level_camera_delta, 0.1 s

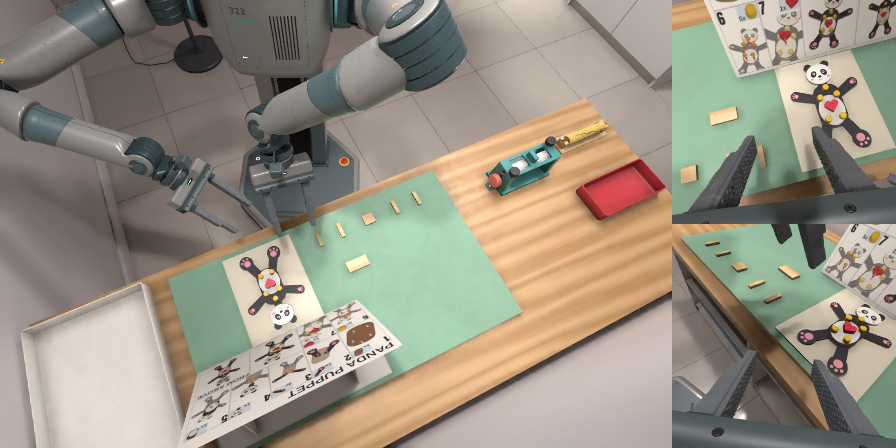R -241 919 415, 72 64 -27, -35 0 -94, 70. L -87 846 360, 15 86 -48, -95 -1 -31, 70. Base. Camera 1005, 1 92 39, 100 -1 0

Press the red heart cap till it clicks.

R500500499500500500500 L508496510495501498500 B500500500
